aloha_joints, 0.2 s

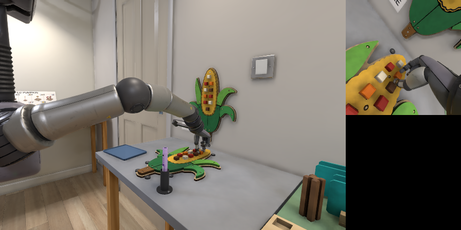R joints 117 27 40 62 -65 -38 25, 684 -193 30, 0 0 -100, 100 3 0, 11, tips 13 23 104, 13 56 105, 6 36 61, -9 34 54. Torso joints 607. Base. Camera 99 -676 286, 65 75 -13, 76 -65 2
[2.043, 0.477, 0.693, 1.080, -1.137, -0.664, 0.429, 0.14, 0.013, 0.023, 0.104, 0.013, 0.056, 0.105, 0.006, 0.036, 0.061, -0.009, 0.034, 0.054, 0.607, 0.000, 0.000, 0.000]

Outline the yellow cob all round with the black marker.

[2.047, 0.477, 0.695, 1.078, -1.135, -0.670, 0.426, 0.14, 0.014, 0.023, 0.104, 0.013, 0.056, 0.105, 0.006, 0.036, 0.062, -0.009, 0.034, 0.055, 0.607, 0.000, 0.000, 0.000]
